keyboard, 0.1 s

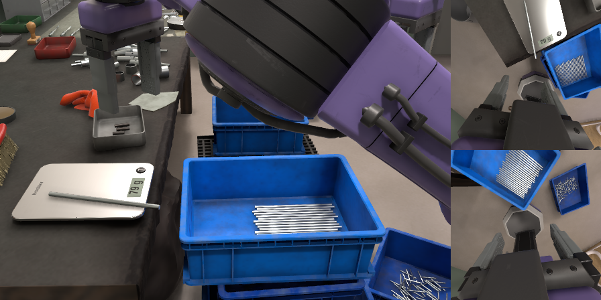R 297 253 702, 0 100 0, 69 0 72, 94. L -127 231 547, -1 100 0, 59 1 81, 66. Camera 1216, 0 50 86, 100 0 0

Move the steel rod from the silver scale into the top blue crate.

L> a11 f17 w7 q3 x7
